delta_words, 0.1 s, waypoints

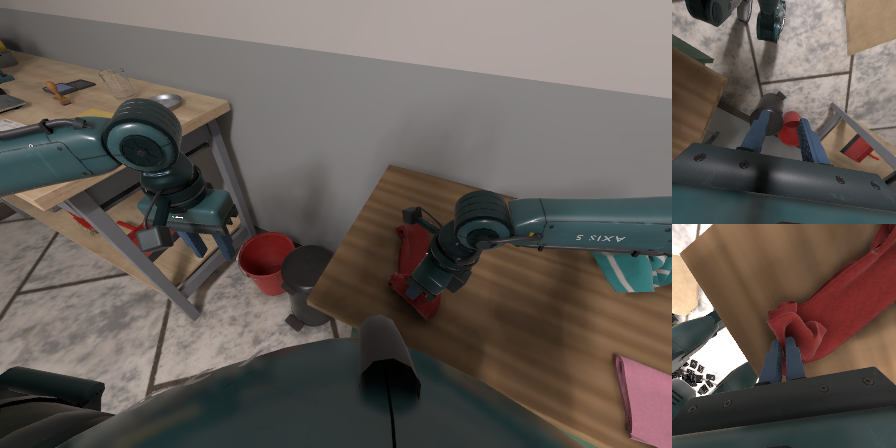R 151 442 237, -18 98 5, 65 8 75, 7. L -206 345 257, 0 100 0, -99 0 12, 40. Base. Camera 1293, 0 73 68, 100 0 0

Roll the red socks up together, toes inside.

R right 22 up 24 away 57 tipnear 16 ccw 20 tipleft 10 close 7 L away 1 B500500500
